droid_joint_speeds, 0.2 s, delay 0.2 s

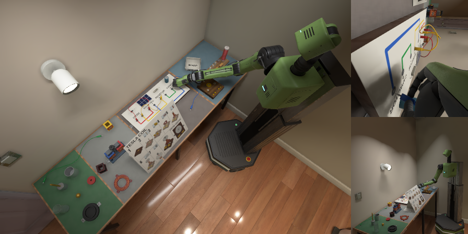R joints -2 30 86 -22 -36, 541 -438 54, 48 -70 -53, 83 56 0, 0, tips 19 35 106, 20 55 108, 6 45 63, -11 44 56. Torso joints 722. Base. Camera 702 442 1238, -9 -43 -90, -98 18 1

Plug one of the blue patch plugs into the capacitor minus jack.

[-0.01, 0.00, 0.00, 0.01, 0.00, 1.00, 0.000, 0.000, 0.000, 0.000, 0.000, 0.000, 0.000, 0.000, 0.000, 0.000, 0.000, 0.000, 0.000, 0.000, 0.000, 0.00]
